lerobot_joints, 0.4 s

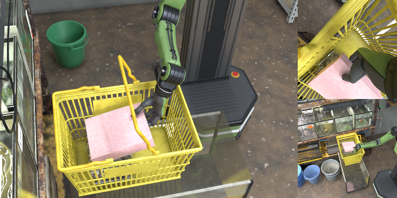R joints 9 27 77 -75 -102, 459 -499 679, 23 -89 -40, 0 41 -91, 20, tips 15 27 124, 21 62 125, 4 62 124, -13 65 121. Torso joints 639. Camera 1329 -681 1799, -64 16 -75, 21 98 3
{"j1.pos": 9.5, "j2.pos": 27.3, "j3.pos": 77.5, "j4.pos": -75.4, "j5.pos": -102.4, "grip.pos": 20, "thumb_x.pos": 15.2, "thumb_y.pos": 27.4, "thumb_z.pos": 124.5, "index_x.pos": 20.6, "index_y.pos": 61.6, "index_z.pos": 125.0, "middle_x.pos": 3.8, "middle_y.pos": 62.2, "middle_z.pos": 124.4, "ring_x.pos": -12.7, "ring_y.pos": 64.8, "ring_z.pos": 121.5, "t1.pos": 638.6}

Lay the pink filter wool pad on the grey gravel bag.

{"j1.pos": 16.3, "j2.pos": 26.9, "j3.pos": 59.9, "j4.pos": -69.0, "j5.pos": -107.9, "grip.pos": 5, "thumb_x.pos": 16.7, "thumb_y.pos": 46.7, "thumb_z.pos": 118.6, "index_x.pos": 20.3, "index_y.pos": 52.0, "index_z.pos": 122.1, "middle_x.pos": 4.0, "middle_y.pos": 59.4, "middle_z.pos": 123.7, "ring_x.pos": -12.3, "ring_y.pos": 62.7, "ring_z.pos": 121.2, "t1.pos": 638.6}
